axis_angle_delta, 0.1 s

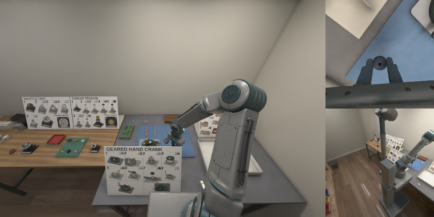R 443 73 101, 1 -1 -100, 70 71 0, 27. Base. Camera 9 152 788, 78 1 -62, 2 -100 0

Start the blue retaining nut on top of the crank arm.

position: 1.4 4.9 2.1; rotation: 0.00 0.02 1.00 25.0; gripper: 0.0
base: 0.0 0.0 0.0
